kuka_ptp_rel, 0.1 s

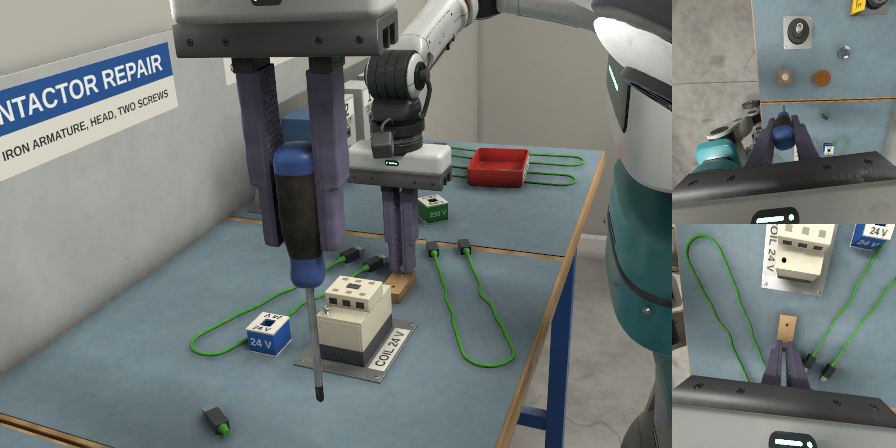R joints 99 36 -108 115 -89 76 -2, 391 -128 34, 0 0 -100, 99 -17 0, 8. L joints 143 62 -114 108 -60 106 132, 368 318 287, 1 0 -100, 100 -5 1, 29. Torso joints 387. Base. Camera 218 734 478, 27 -88 -40, -96 -26 -7

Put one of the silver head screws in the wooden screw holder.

R: PTP_REL {A1 -0.23, A2 -0.02, A3 -0.13, A4 -0.05, A5 -0.27, A6 -0.18, A7 0.02}
R: GRIP(20.8)
L: GRIP(0.0)
